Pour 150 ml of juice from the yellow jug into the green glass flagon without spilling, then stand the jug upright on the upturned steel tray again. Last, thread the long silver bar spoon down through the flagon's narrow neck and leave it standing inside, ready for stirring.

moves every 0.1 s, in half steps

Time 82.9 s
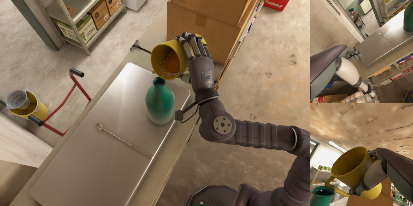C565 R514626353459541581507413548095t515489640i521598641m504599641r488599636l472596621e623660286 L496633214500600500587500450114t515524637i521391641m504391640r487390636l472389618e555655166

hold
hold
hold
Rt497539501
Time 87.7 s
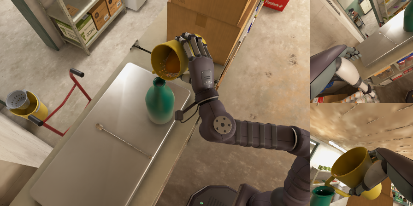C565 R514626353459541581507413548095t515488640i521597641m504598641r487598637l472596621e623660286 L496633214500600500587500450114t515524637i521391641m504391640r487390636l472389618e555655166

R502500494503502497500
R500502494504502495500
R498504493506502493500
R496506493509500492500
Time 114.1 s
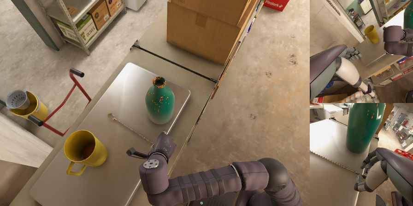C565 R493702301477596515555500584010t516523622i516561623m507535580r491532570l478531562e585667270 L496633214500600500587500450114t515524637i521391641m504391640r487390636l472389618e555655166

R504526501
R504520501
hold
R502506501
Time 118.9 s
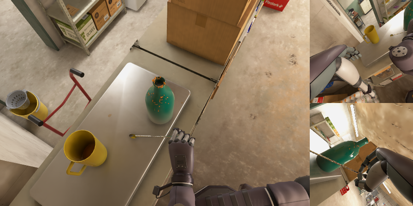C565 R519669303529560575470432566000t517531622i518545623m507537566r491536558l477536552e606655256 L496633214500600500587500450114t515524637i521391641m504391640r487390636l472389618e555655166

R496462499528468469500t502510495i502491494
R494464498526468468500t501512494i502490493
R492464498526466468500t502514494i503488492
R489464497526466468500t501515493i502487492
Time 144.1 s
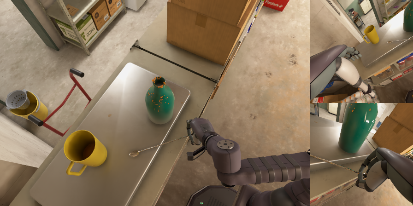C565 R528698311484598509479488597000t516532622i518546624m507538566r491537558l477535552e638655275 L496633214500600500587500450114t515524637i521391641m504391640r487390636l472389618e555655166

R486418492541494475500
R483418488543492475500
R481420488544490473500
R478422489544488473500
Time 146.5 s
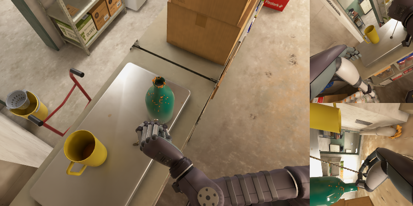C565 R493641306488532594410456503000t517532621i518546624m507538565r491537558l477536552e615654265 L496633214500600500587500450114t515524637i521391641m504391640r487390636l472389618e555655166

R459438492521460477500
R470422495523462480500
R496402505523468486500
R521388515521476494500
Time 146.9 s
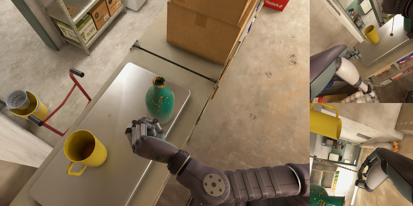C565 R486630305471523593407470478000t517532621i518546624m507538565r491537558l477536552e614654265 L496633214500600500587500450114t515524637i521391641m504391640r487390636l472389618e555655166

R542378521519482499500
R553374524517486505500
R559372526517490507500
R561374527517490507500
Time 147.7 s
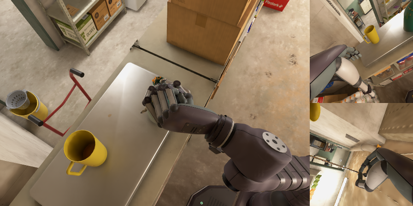C565 R500592312458505590412472460000t517532621i518546624m507538565r491537558l477536552e617654267 L496633214500600500587500450114t515524637i521391641m504391640r487390636l472389618e555655166

R562402529515492507500
R564416532517490507500
R565432534517490507500
R564446538515492507500
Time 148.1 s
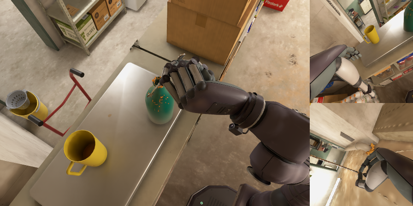C565 R509578317453496588415473454000t517532621i518546624m507538565r491537558l477536552e616654267 L496633214500600500587500450114t515524637i521391641m504391640r487390636l472389618e555655166

R557462540
R547476539508496502500
R536488534504498501500
R527496527
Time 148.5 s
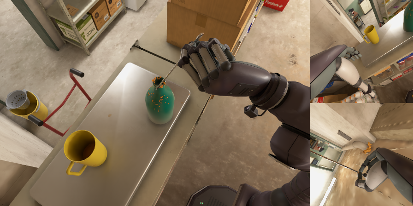C565 R515573322451491587417474451000t518532621i518546624m507538565r491537558l477536552e620654270 L496633214500600500587500450114t515524637i521391641m504391640r487390636l472389618e555655166

R518498516
Rt501513496i503487490
hold
hold
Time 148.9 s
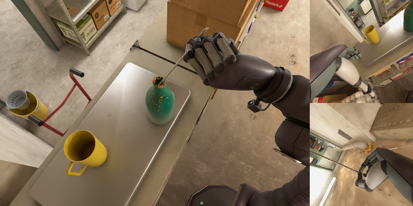C565 R518573325451491587417474451000t518532622i518546624m507538565r491537558l477536552e621654270 L496633214500600500587500450114t515524637i521391641m504391640r487390636l472389618e555655166

hold
R502498499502500499500
R500498500505500497500
R498500501508502494500
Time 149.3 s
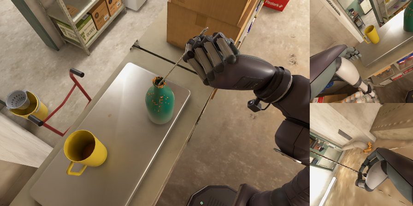C565 R518573325451490587417475450000t518532622i518546624m507538565r491537558l477536552e621654270 L496633214500600500587500450114t515524637i521391641m504391640r487390636l472389618e555655166

R495502503509502492500
R493506504509502492500
R492510506504502493500
R489516507
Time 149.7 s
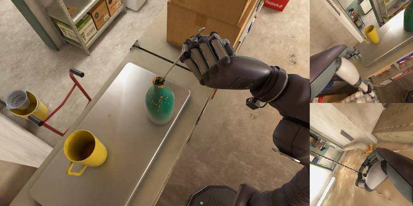C565 R516574326451489587416480450000t518532622i518546624m507538565r491537558l477536552e619655270 L496633214500600500587500450114t515524637i521391641m504391640r487390636l472389618e555655166

R489518509499500496500
R487520509
R488520511497500495500
R486524511497500495500
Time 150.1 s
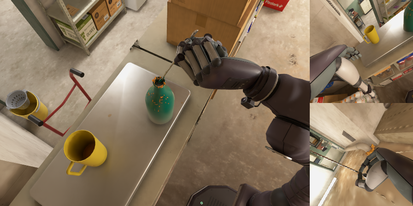C565 R514577328451490587415482450000t518532622i518546624m507538565r491537558l477536552e619655271 L496633214500600500587500450114t515524637i521391641m504391640r487390636l472389618e555655166

R486526511495500494500
R484530512494500492500
R483532514494500492500
R481536515493500489500
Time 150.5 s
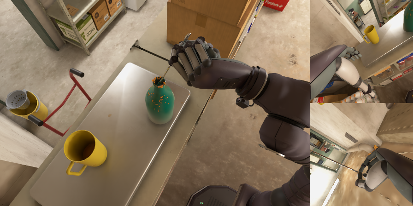C565 R511582330451494587414484451000t518532622i518546624m507538565r491537558l477536552e618655271 L496633214500600500587500450114t515524637i521391641m504391640r487390636l472389618e555655166

R479540515493500489500
R476544516491500489500
R474548517491500487500
R471554520491500487500
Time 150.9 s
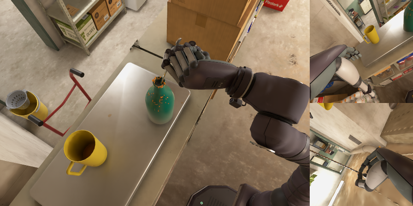C565 R508588332451500587414486451000t518532622i518546624m507538565r491537558l477536552e615656272 L496633214500600500587500450114t515524637i521391641m504391640r487390636l472389618e555655166

R468562522490500484500t501512495i503486489
R466572521488500484500
R466580521489500482500
R469586520487500481500
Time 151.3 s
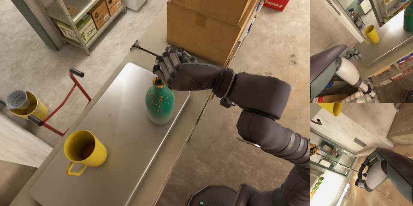C565 R502599336451510587413491452000t518532622i518546624m507538565r491537558l477536552e613656273 L496633214500600500587500450114t515524637i521391641m504391640r487390636l472389618e555655166

R473592519489500482500
R481594515489500486500
R489594509
R497590503
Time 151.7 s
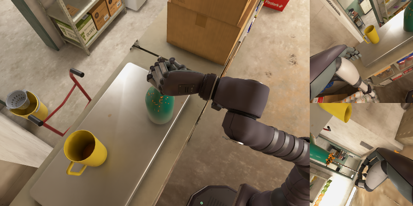C565 R498614339453518586412496453000t518532622i518546624m507538565r491537558l477536552e615656275 L496633214500600500587500450114t515524637i521391641m504391640r487390636l472389618e555655166

R502582501499500498500
R502574499
R501564498
R501556498
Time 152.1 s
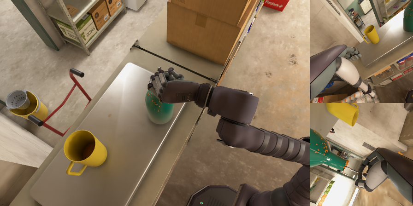C565 R498626339453519586412496453000t518532622i518546624m507538565r491537558l477536552e623655275 L496633214500600500587500450114t515524637i521391641m504391640r487390636l472389618e555655166

R503548497
R503540497
R503528497
R503518497
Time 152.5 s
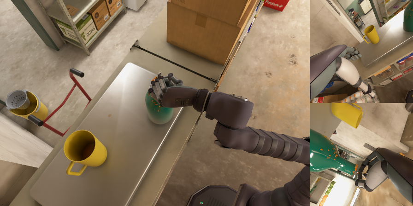C565 R498633339453519586412496453000t518532622i518546624m507538565r491537558l477536552e627655276 L496633214500600500587500450114t515524637i521391641m504391640r487390636l472389618e555655166

hold
hold
hold
hold
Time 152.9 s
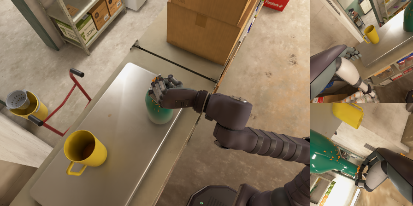C565 R498634339453519586412496453000t518532622i518546624m507538565r491537558l477536552e628655276 L496633214500600500587500450114t515524637i521391641m504391640r487390636l472389618e555655166

Rt500509497i502489492
Rt500503499i501496497
Rt500499500i500501500
Rt499496500i499503500
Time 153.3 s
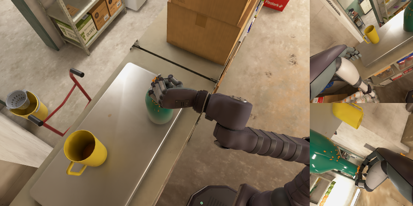C565 R498634339453519586412496453000t518532622i518546624m507538565r491537558l477536552e628655276 L496633214500600500587500450114t515524637i521391641m504391640r487390636l472389618e555655166

Rt499494501i499505500
Rt498485500i498520499m500498506r500498505l501498504
Rt497485500i498519499m500497509r500498506l501496507
Rt498490500m500497509r500498506l501497507
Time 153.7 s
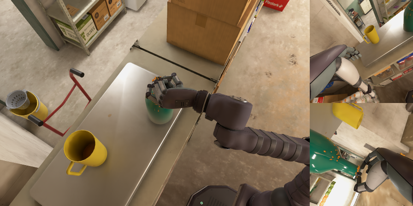C565 R498634339453519586412496453013t516520622i516560623m507536569r491535561l477534555e628655276 L496633214500600500587500450114t515524637i521391641m504391640r487390636l472389618e555655166

Rt500499499m499500507r500498506l500499505
Rm499501505r500498506l500499503
Rl500499502
R507492492m500500502
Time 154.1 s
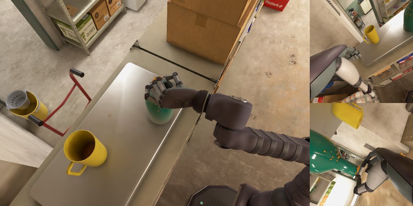C565 R498634339453519586412496453021t515516621i515568623m506535579r491532569l478532561e628655276 L496633214500600500587500450114t515524637i521391641m504391640r487390636l472389618e555655166

R511484484r500500501l500500501
R518476474
R525472466
R532472457
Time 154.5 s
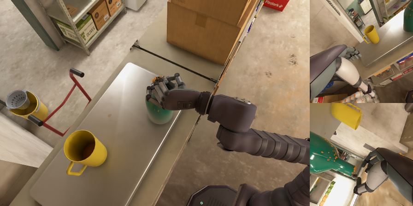C565 R499632337453519586412496453020t515516621i515568623m506535580r491532570l478531563e630655275 L496633214500600500587500450114t515524637i521391641m504391640r487390636l472389618e555655166

R540478449
R554484437
R568492428
R574496426
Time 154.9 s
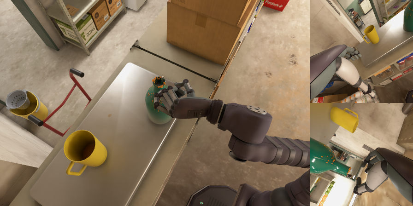C565 R505629329453519586412496453020t515516621i515568623m506535580r491532570l478531563e637655275 L496633214500600500587500450114t515524637i521391641m504391640r487390636l472389618e555655166

R570498433
R556500446
R541500460
R525500474
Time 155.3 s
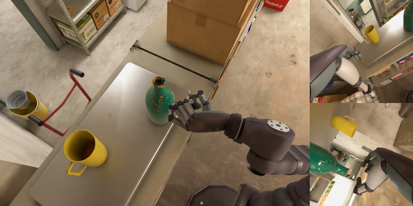C565 R516629319453519586412496452020t515516621i515568623m506535580r491532570l478531563e647657275 L496633214500600500587500450114t515524637i521391641m504391640r487390636l472389618e555655166

hold
hold
hold
hold
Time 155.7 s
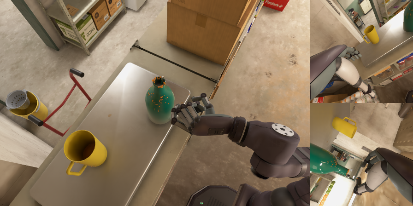C565 R517629317453519586412496453020t515516621i515568623m506535580r491532570l478531563e649657275 L496633214500600500587500450114t515524637i521391641m504391640r487390636l472389618e555655166

Rt500499502i499502501m500500501
Rt500488512i499517506m499505514r500500506l500500502
Rt500470516i501537507m498530540r498510531l498499520
Rt500454507i503548502m498570545r496550554l493521550
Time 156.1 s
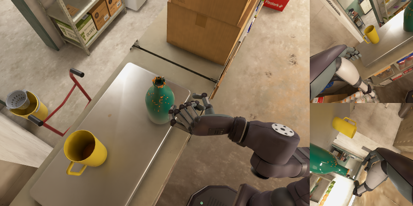C565 R517629317453519586412496453035t516508630i514580628m506538591r491532575l478531565e649657275 L496633214500600500587500450114t515524637i521391641m504391640r487390636l472389618e555655166

Rt500450486i506539495m499589523r497592540l490572550
Ri505527493r499579515l493598514
Rm500528494l495570488
Rt502495495i501506498m500508497r500518493l502530481
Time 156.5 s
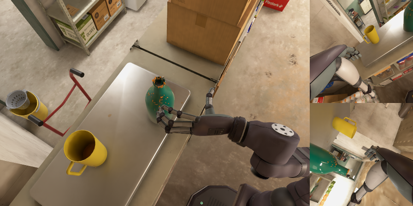C565 R517629317453519586412496453114t515453621i521632624m504631624r488624623l467624609e649657275 L496633214500600500587500450114t515524637i521391641m504391640r487390636l472389618e555655166

Rt500499499l502509491
R504498499498500501500t499505504i500495504m500496504r499500503l503498503
R505500497494502505500t499510508m500492507r500496504
R507502498489504507500t499504503i500495504m500495504r500495504l501497504
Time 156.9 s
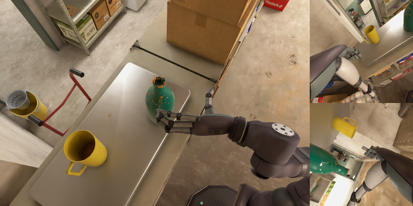C565 R517629318453520586412495453114t515457625i521629627m504629628r487629623l470627606e649657275 L496633214500600500587500450114t515524637i521391641m504391640r487390636l472389618e555655166

R509506498482506511500t500501501i500496504m500495504r500495504l501497503
R510510501475508515500i500496504
R512514502466510521500t500501501
R514516502461512524500t500503503
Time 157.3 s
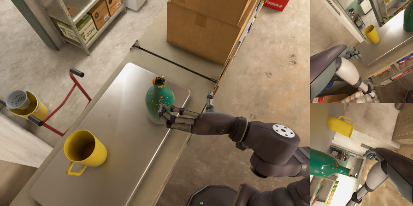C565 R518631318455526585411484457114t515459626i521624632m504624632r487624627l470625609e650657275 L496633214500600500587500450114t515524637i521391641m504391640r487390636l472389618e555655166

R516516503456512527500t500501501i500497501m500499500
R516518503455514526500t500506504i500494502m500497501
R516518503455514526500t500501501i501500500m500500501
R516520503455514526500m500501500
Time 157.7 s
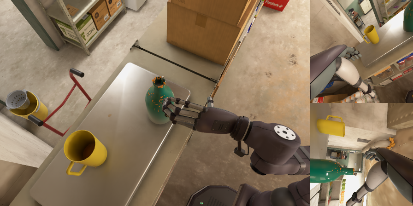C565 R520635318456539581412463470114t515463630i521620633m504622632r487624627l470624609e652658275 L496633214500600500587500450114t515524637i521391641m504391640r487390636l472389618e555655166

R518520503456514527500i500503499
R518518503456514527500
R518518503456514527500e517508505
R517520505455514526500
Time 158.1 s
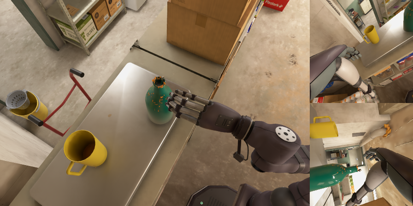C565 R522638319455551573417446487114t515462629i521623632m504623632r487624627l470624609e655659274 L496633214500600500587500450114t515524637i521391641m504391640r487390636l472389618e555655166

R517520505454514528500
R517520505454514528500
R517520505454516528500
R517520505456516527500
